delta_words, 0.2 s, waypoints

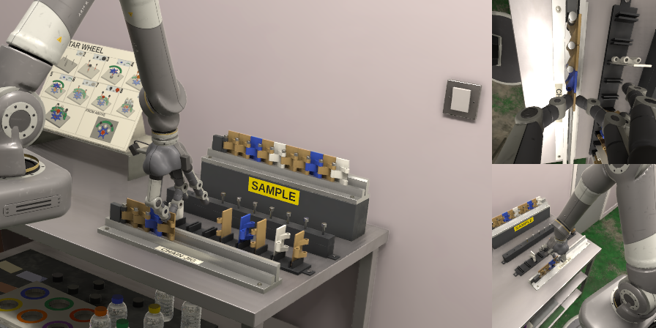R -129 677 1803, 9 99 12, 56 -14 82, 2, tips 0 -14 175, 30 94 177, 0 12 178, -30 101 175. Base. Camera 775, 2 29 96, 100 -8 0

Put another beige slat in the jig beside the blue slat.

R up 14 open 12t500492500i500509496m500508500r500508495 B500500500
